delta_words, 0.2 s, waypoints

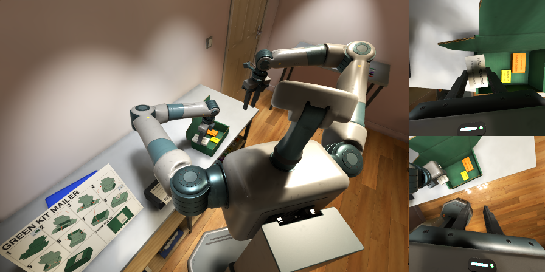R 260 627 814, -3 100 6, 88 0 48, 40. L 14 868 789, -17 98 7, 41 0 91, 55. Base. Camera 1845, 3 73 68, 100 -4 0

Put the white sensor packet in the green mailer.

R right 0 L right 22 down 8 away 46 cw 6 close 2 B500501500
